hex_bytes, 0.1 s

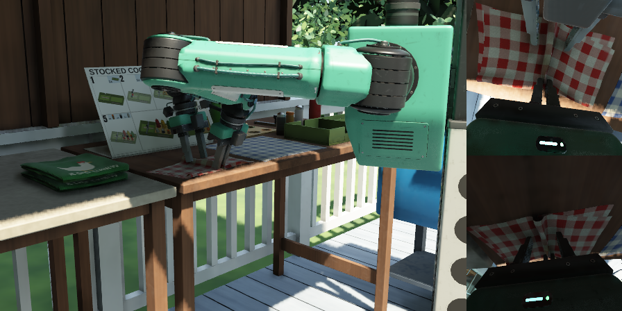R -105 316 1447, 21 97 -15, 61 -1 79, 50. L -39 326 1396, -27 94 21, 62 0 79, 8. Base. Camera 1142, 0 21 98, 100 0 0

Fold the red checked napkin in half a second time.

80C7DC8178008008008B0800800800800800800F39800800800
